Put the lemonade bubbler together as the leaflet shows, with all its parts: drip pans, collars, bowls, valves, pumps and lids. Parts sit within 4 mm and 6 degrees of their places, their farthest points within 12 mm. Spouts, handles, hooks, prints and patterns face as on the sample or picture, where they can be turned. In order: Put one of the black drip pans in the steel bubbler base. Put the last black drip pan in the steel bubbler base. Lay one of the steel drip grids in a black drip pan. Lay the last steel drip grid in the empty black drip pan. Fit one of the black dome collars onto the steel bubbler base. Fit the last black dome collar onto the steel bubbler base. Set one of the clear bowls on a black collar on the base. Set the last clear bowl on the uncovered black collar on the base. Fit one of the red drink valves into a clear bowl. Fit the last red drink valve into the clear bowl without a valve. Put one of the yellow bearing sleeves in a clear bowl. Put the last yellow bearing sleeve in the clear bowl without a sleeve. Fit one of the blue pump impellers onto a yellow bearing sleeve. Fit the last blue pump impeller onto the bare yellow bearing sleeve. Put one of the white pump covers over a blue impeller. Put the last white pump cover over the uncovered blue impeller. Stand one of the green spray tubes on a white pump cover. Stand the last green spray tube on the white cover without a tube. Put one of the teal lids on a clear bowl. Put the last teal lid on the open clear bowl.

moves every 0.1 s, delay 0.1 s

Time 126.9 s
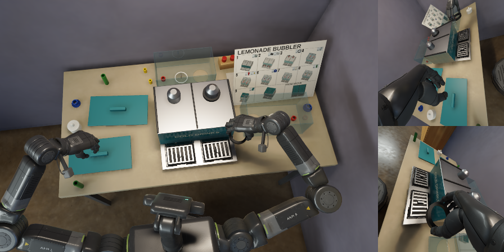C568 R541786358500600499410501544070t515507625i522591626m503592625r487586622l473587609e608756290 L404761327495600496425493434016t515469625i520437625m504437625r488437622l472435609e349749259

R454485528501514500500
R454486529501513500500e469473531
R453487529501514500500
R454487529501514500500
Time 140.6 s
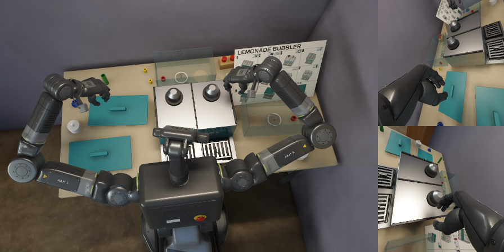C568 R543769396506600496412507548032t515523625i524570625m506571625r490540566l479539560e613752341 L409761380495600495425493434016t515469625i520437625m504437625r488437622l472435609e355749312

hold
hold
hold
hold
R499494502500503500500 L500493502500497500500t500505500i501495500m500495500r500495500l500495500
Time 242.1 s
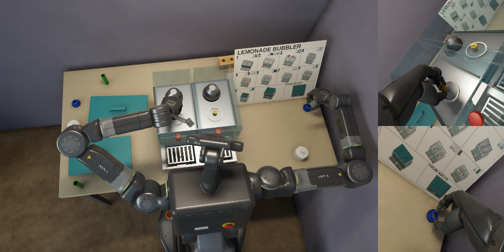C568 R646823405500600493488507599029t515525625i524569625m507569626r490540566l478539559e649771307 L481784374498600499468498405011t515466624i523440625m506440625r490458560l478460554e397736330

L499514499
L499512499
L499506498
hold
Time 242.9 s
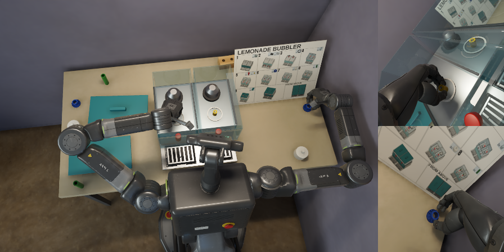C568 R646823405500600493488507599029t515525625i524569625m507569626r490540566l478539559e649771307 L481789374498600499468498405011t515466624i524440625m506440625r490458559l478460554e397738331

L499498499t501500500i499500500m500499500r500500501
Lt500501500i499499500
Lt500502500i500498500m500498500
Li500498500m500498500
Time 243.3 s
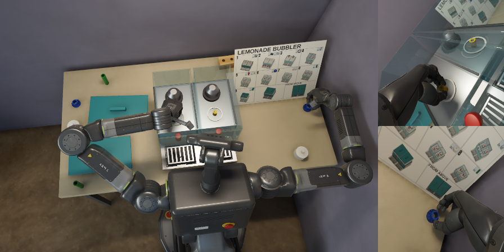C568 R646823405500600493488507599029t515525625i524569625m507569626r490540566l478539559e649771307 L481789374498600499468498405013t515467624i523439625m506439625r490459560l478460554e397738331

hold
Lt500501500i500499500m500499500r500500501l500500501
Lt500501500i500499500r500500502l500500503
Lt500501500r500500503
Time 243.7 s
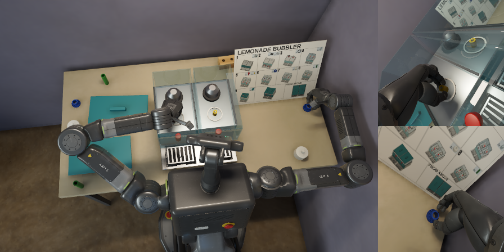C568 R646823405500600493488507599029t515525625i524569625m507569626r490540566l478539559e649771307 L481789374498600499468498405017t515469624i523437625m506437625r490459561l478460556e397738331

R499500499t500498500i500502500m500502500 L500498499t500501500
R499506499i500503500m500503500 L500491499t500501500r500500502l500500502e502493497
R500513498 L498481499t500503500i500497500m500497500r500500502
R500515498 L494466500500499500500t500508500i500492500m500492500
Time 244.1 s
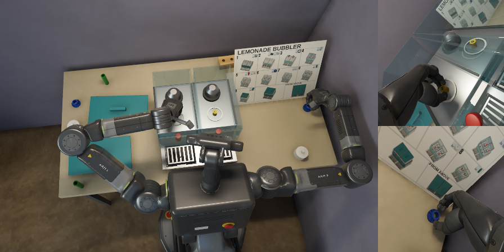C568 R646827404500600493488507599033t515523625i524571625m507571626r490540566l478539559e649771307 L481784374498600499468498405021t515471624i523435625m506435625r490459564l478460558e397736330

R499513498t500502500i500498500m500497500 L489455502
R499508499t500505499i500499500m499497499r500500499 L483449504500498500500r500501501l501501501
R499503499t500508499i500498500m499497499r500500497l501500498 L477450505500498500500e495492484
R499500499t500505500i500496500m500495500r499500500l501500500 L471453506500497500500r500501501e495495486
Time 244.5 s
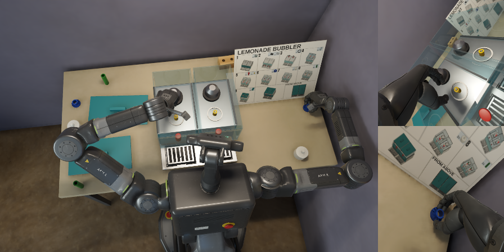C568 R646830404500600493488507599025t515529624i524569625m506568625r490540564l479539558e649771307 L474763377498600499471498404033t515477624i523429625m506429625r490459565l479461559e396732324

Rr500500501l500500501 L466457508500497500500e494504493
Rt500503500i500496500m500496500 L458472511499496500500
Rt500499500i500496500m500502500 L451490513499495500500
Ri500498500 L449506513500495500500
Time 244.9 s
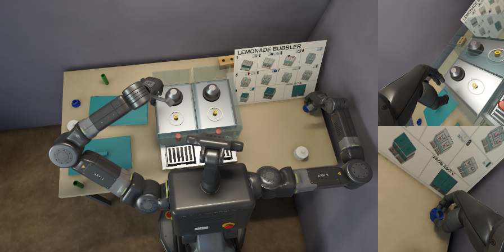C568 R646831404500600493488507599022t515529625i524566625m506565625r490540566l478539560e649772307 L458754381499600497476497403033t515477624i523429625m506429625r490460566l479461559e391736320

Rt500505499m500497500r500500499l501500499 L451519512500495500500
Rt501507498m500495499r500500497l501500497 L452527512500495500500
Rm500496499 L454529512500496500500e485523483
Rt500505499i499498499r500500497l500500497 L454530512499496500500
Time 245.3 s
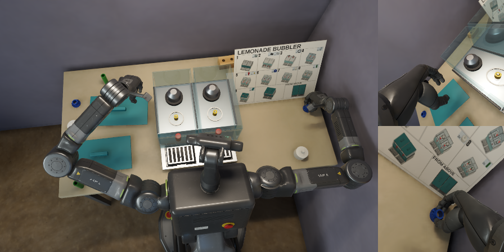C568 R646831404500600493488507599020t516530624i524566626m506564625r490540563l479539557e649772307 L436765388499600497483497402033t515477624i523429625m506429625r490460566l479461559e383747314

R500498499r500501498l500501498 L454529511499495501500
R500495499r500501498 L454529511500495501500
R500491499r500501498l500501499 L454530512500496500500
R499486499t500505499m500497499l500500499 L454530512500496500500
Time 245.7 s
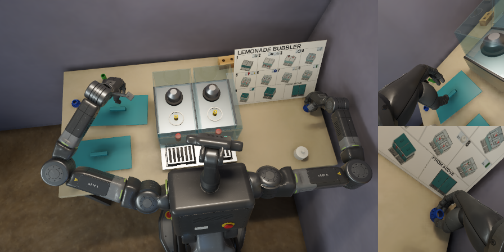C568 R646829404500600493488507599020t515530624i523566625m506565625r490541561l479540555e649772307 L419776393499600495488495401033t515477624i523429625m506429625r490460566l479461559e379756308

R499485499i500497500 L453529512500495500500
R500488499r500501499 L454529511500495500500e497509491
R500492499t500506499i500497499l500500499 L454529511500496500500
L454529512500496500500
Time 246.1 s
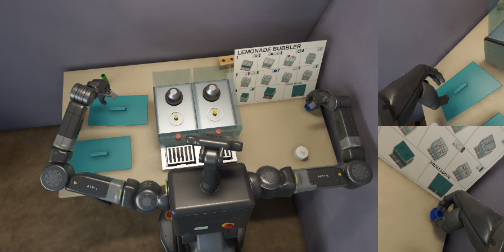C568 R646825404500600493488507599020t515530624i524565626m506564625r490542560l478540554e649771306 L400789398500600495495495400033t515477624i523429625m506429625r490460566l479461559e377761304

Rr500500499 L455530512500495500500
L455529512500495501500
L455528511500496501500
L455528512500496500500
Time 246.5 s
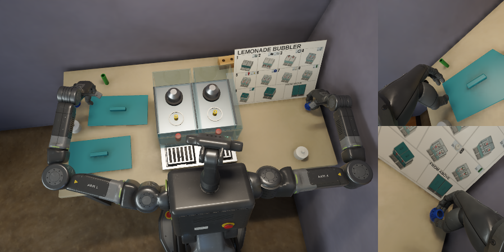C568 R646825404500600493488507599020t515530624i524566625m506564625r490542559l478540554e649771306 L381802404500600494501494400033t515477624i523429625m506429625r490460566l479461559e377765306

Rr499500499l501501499 L454529512500495500500
Rt501507498 L455529512500495500500
Ri499497499 L456528511500496500500e506504520
L461526510500496501500e507504521
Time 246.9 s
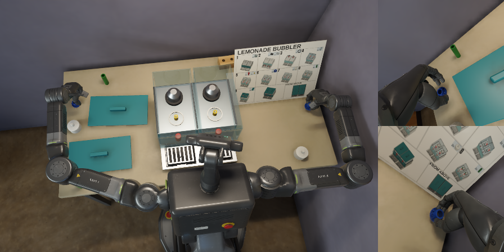C568 R646824404501600493488507599020t516530624i524566625m506564625r490542558l479541553e649771306 L360816410501600493508493401033t515477624i523429625m506429625r490460566l479461559e379767313

Ri499496499m500496499 L469522508501497501500e506506520
L482517505
L493510502500499500500
L499504500
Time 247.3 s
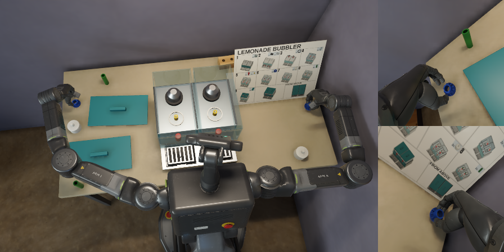C568 R646825404501600493488507599020t516530624i523566625m506564625r490542558l479541553e649771306 L353823412501600493511493401033t515477624i523429625m506429625r490460566l479461559e381769319

hold
hold
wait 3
R501499499 L501499499
hold
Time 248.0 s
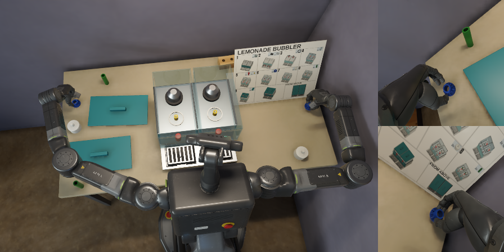C568 R646825404501600493488507599020t516530624i523566625m506564625r490542558l479541553e649771306 L353823412501600493511493401033t515477624i523429625m506429625r490460566l479461559e381770319

hold
R500499500t499506499r500501499l500500499
hold
hold
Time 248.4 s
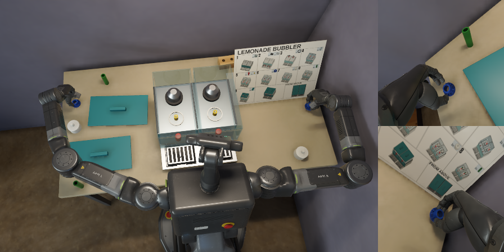C568 R646825404500600493489507599020t515530625i523565625m506564625r490543557l478541552e649771306 L353823412501600493511493401033t515477624i523429625m506429625r490460566l479461559e381770319

R494494497
R486488496500499500500
R475479494501498499500
R466472491501496499500
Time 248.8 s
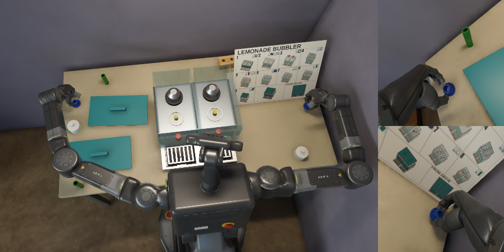C568 R639819403501600494487507599020t515530625i523565625m506564625r490543557l478541552e650771305 L353823412501600493511493401033t515477624i523429625m506429625r490460566l479461559e381770319

R460468490500496500500
R457467490500496500500
R457467490500495500500
R457466489500495500500
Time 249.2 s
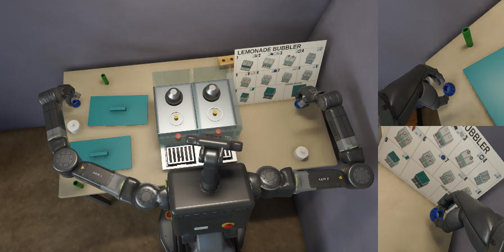C568 R623807400502600494481506598020t515530625i523565625m506564625r490543557l478541552e650770305 L353823412501600493511493401033t515477624i523429625m506429625r490460566l479461559e381770319

R457466490500495501500
R457466490500496501500t501507498i500497500
R458467490500496500500
R458466490500495500500
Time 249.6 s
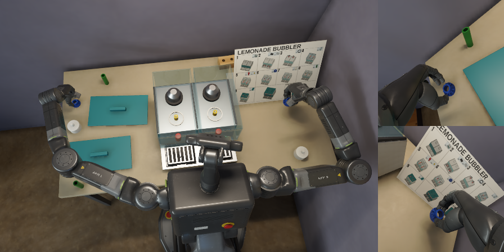C568 R603791396503600495474506596020t515530624i524566626m506564626r490543557l478541552e649771313 L353823412501600493511493401033t515477624i523429625m506429625r490460566l479461559e381770319

R458466489500495500500e493498534
R458466489500496500500e491494536
R458467490500496500500
R457467490500495500500
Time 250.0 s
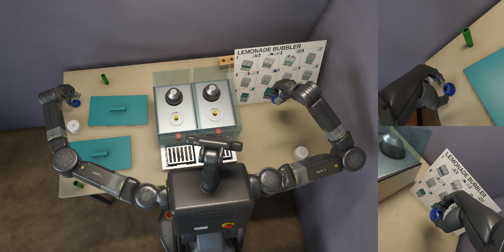C568 R585778392503600495468506595020t515530624i524566626m506564626r490543557l478541552e645769328 L353824412501600493511493401033t515477624i523429625m506429625r490460566l479461559e381770319

R458467490500495500500
R458466489500496500500
R458466489500496501500 L501498499
R458466490500495501500
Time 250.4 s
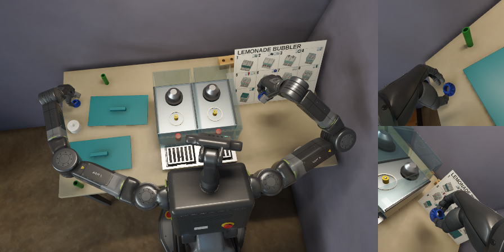C568 R567764388503600496462505592020t515530624i524566626m506564626r490543557l478541552e635763345 L353823412501600493511493401033t515477624i523429625m506429625r490460566l479461559e381770319

R458466490500495500500e471469529
R457468489501495500500e473460516
R456474488501495500500e472461513
R453483488500495500500e469470516
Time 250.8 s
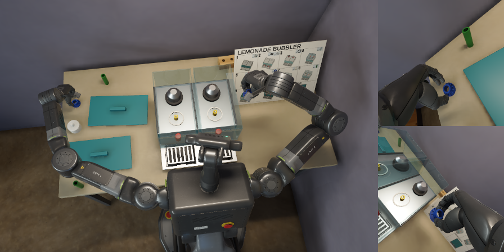C568 R550753385504600497456505590020t515530624i524566626m506564626r490543557l478541552e623748355 L353824412501600493511493401033t515477624i523429625m506429625r490460566l479461559e381770319

R453499489500495500500
R457516490500496501500
R465531491501496501500
R474541493501497501500
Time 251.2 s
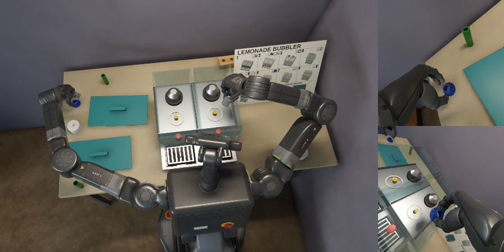C568 R531758381505600497450505587020t515530624i524566626m506564626r490543557l478541552e613744362 L353824413501600493511493401033t515477624i523429625m506429625r490460566l479461559e381770319

R481541494500498501500
R484534495500498501500
R491522497
R497513498
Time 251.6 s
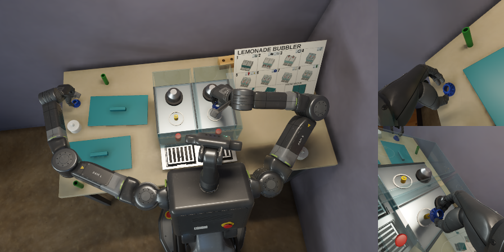C568 R524773380504600498448504585020t515530624i524566626m506564626r490543557l478541552e610750366 L353823412501600493511493401033t515477624i523429625m506429625r490460566l479461559e381770319

R500505499500500500500e501499499
R501501499e501498499
hold
hold
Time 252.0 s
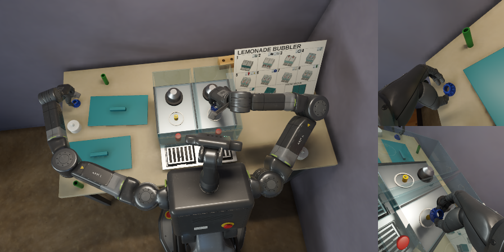C568 R524775379504600497448505585020t515530624i524566626m506564626r490543557l478541552e610750366 L353824412501600493511493401033t515477624i523429625m506429625r490460566l479461559e381770319

hold
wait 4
R502499499
hold
R502499499
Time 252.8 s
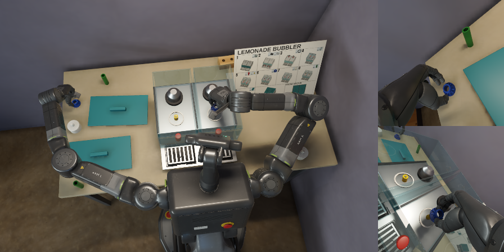C568 R524774379504600497448504585020t515530624i524566626m506564626r490543557l478541552e610749366 L353823412501600493511493401033t515477624i523429625m506429625r490460566l479461559e381770319

hold
hold
R500503501497500498500
R499507502494500496500
R498512504490500494500
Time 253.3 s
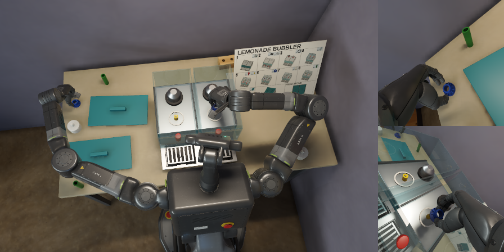C568 R524777380508599491448512585020t515530624i524566626m506564626r490543557l478541552e609750367 L353823412501600493511493401033t515477624i523429625m506429625r490460566l479461559e381770319

R498514505489500493500
R499513505490500494500
R499509503493500496500
R500507501
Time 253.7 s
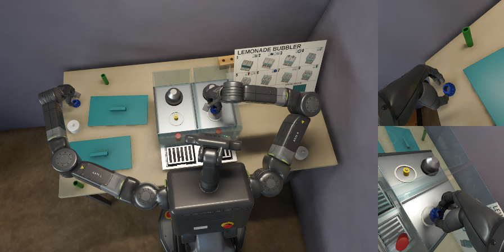C568 R523781382515597479450526582020t515530624i524566626m506564626r490543557l478541552e605752370 L353824413501600493511493401033t515477624i523429625m506429625r490460566l479461559e381770319

R501505499
R502503496501500501500
R504501495502500501500
R504501495505500503500
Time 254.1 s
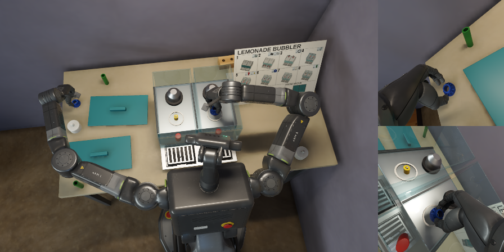C568 R524783381515597479450526583020t515530624i524566626m506564626r490543557l478541552e605753370 L353823412501600493511493401033t515477624i523429625m506429625r490460566l479461559e381770319

R503501496508500505500
R503501497509500506500
R502501497508500506500
R502500498505500504500
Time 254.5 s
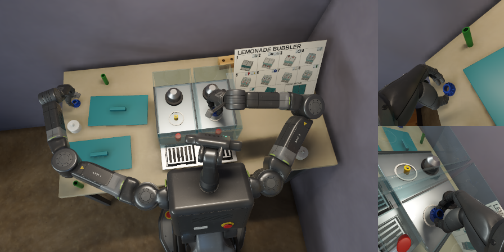C568 R524784380508599491448512585020t515530624i524566626m506564626r490543557l478541552e610754368 L353823412501600493511493401033t515477624i523429625m506429625r490460566l479461559e381770319

hold
R501499499501500500500
hold
hold
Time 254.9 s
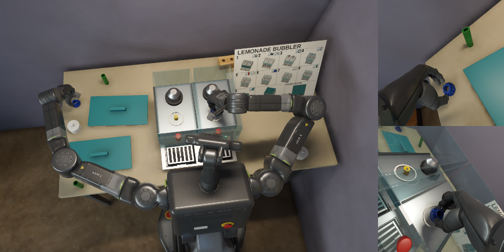C568 R524784380507600493448509585020t515530624i524566626m506564626r490543557l478541552e611755368 L353823412501600493511493401033t515477624i523429625m506429625r490460566l479461559e381770319

R501504499502500501500
R502509499503500502500
R502511498504500503500
R502510498504500503500
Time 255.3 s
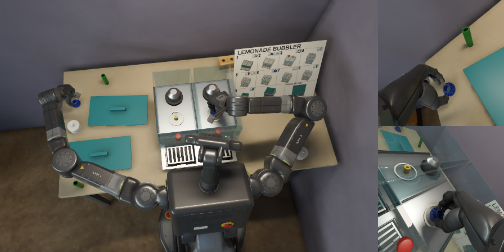C568 R524788380504600498448504585020t515530624i524566626m506564626r490543557l478541552e612757367 L353823412501600493511493401033t515477624i523429625m506429625r490460566l479461559e381770319

R501506498
hold
hold
hold
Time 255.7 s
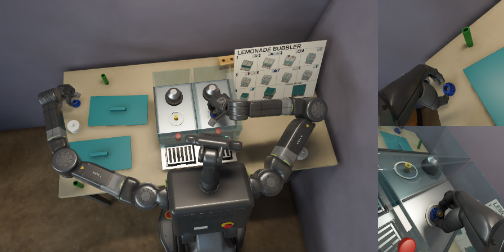C568 R524789380503600499448503585020t515530624i524566626m506564626r490543557l478541552e613758367 L353823412501600493511493401033t515477624i523429625m506429625r490460566l479461559e381770319

hold
Rt500503499i500498499m500498499
R502498499t500499500i500499500m500499500
Ri500501500m500501500
Rt500499500i500502500m500502500
Rt500498500i500503500m500503500
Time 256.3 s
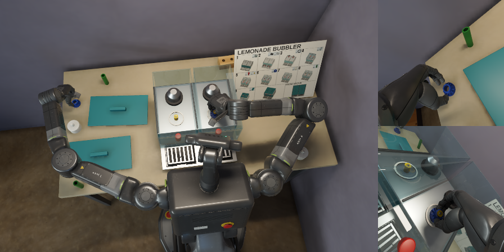C568 R524789380503600499448503585023t515528624i524567626m507565626r490543557l478541552e613758367 L353823412501600493511493401033t515477624i523429625m506429625r490460566l479461559e381770319

Rt500497500i500503500m500503500
Rm500503500r500500502l500500502
Rt500498500r500498504l501498503
Ri500499500r500500504l501498505
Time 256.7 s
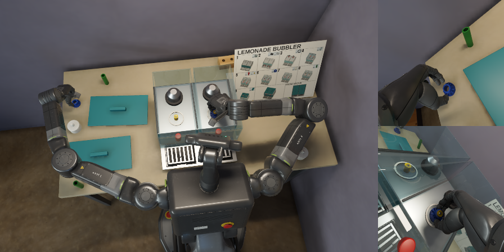C568 R524789380503600499448503585029t515526624i524570626m507569626r490542559l478541554e613758367 L353823412501600493511493401033t515477624i523429625m506429625r490460566l479461559e381770319

R501495499i500499500r500498506 L501502499
R501487499l500500504 L501509499
R503475500500499500500l500500502e498487497 L501514499
R506461501500498500500l500500502e502482494 L501514500
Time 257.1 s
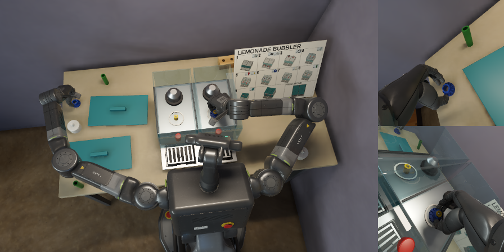C568 R525784380503600499448503585029t515525624i524569626m507569626r490540565l478539558e613755366 L353827412501600493511492401033t515477624i523429625m506429625r490460566l479461559e381771319

R512451501500497500500r500500501e504480491 L502510500t500499500i500501500m500501500
R518448502500496500500 L502505499t500495499i500503499m500503499r500500499l500500499
R523450503499494500500 L501500499t500499500i500502500m500502500r500500501l500500501
R527453504499493500500 Lt500497500i500504500m500505500r500500501l500500501
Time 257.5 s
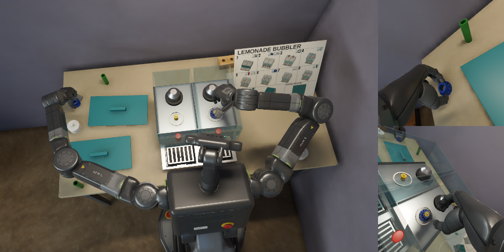C568 R530766381503600499444503583029t515525624i524569626m507569626r490540566l478539559e616748362 L353830413501600493511493401029t515475624i523431625m506431625r490460565l478461559e381772320

R535462506499491500500 Lt500498501
R545479507499488499500 L501498499t500497500i500504500m500505500
R553494509499486499500 Lt500496500i500504500m500505500
R554502510499485500500 Lt500496500i500504500m500505500
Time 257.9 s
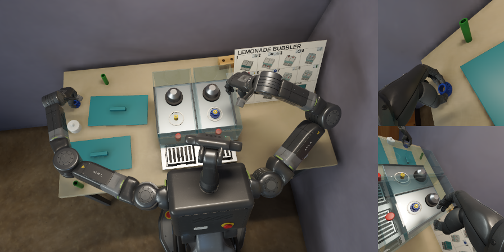C568 R546753383504600498432504573029t515525624i524569626m507569626r490540566l478539559e625752355 L353831413501600493511493401023t515473624i523434625m506435625r490460566l478461560e381772320

R554506510499485499500e528522477 Lt500501500i500505500m500499500
R554508509499485499500e524517476 Lt500496499i500501500m500502499r500500499l501500499
R549509508499486499500 Lt501491498i500502499m500504498r500500497l501500497
R543508507499488499500 Lt501493498i500500499m500503499
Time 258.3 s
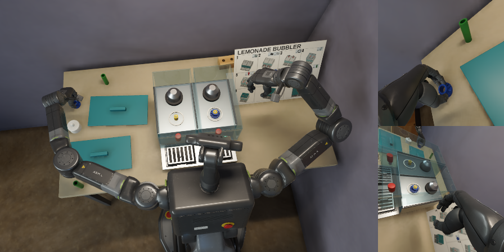C568 R568756387505600497418506557029t515525624i524569626m507569626r490540566l478539559e635760345 L353831413501600493511493401021t515473624i524437626m506437625r490460566l479461559e381772320

R531509505499492499500 L501497499t500495499i500502499r500500497l500500497
R516509502500496499500 L501494499t500495499i499503499m500504499r500500497
R505507500 L500489499l500499498
L500485499t500494499r500499498
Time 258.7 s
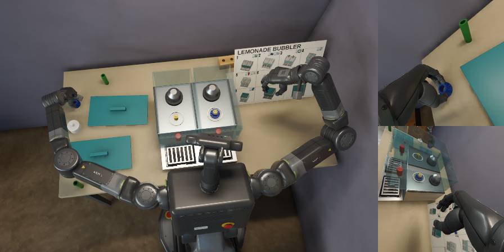C568 R579760389506600497413507548029t515525624i524569626m507569626r490540566l478539559e638763342 L353829412501600493511493401021t515472624i524436625m507437625r490460562l479461556e381771319

R500500499500500500500 L500485500l500499498
L501490500r500499498
L501495500
L501497499t500493499
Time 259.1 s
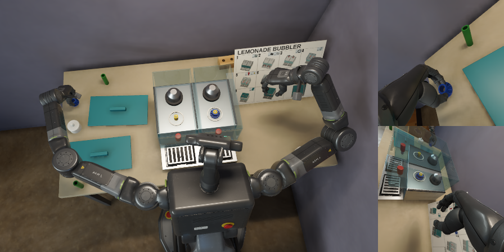C568 R579761389506600496413507548029t515525624i524569626m507569626r490540566l478539559e638763342 L353825413501600493511493401020t515472624i523436625m507437625r490459560l478460554e381770319

hold
Lr500499499
hold
L502498499t501493498l500500499
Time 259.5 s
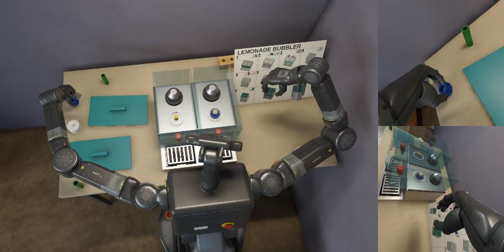C568 R579761389506600496413507548029t515525624i524569626m507569626r490540566l478539559e638763342 L353825413501600493511493401020t515472625i523436625m507437626r490458559l478460554e381770319

L507494497
L515488495500501500500
L527478492501503500500
L537471489501504500500t500492498m499504498r500500499l501499500
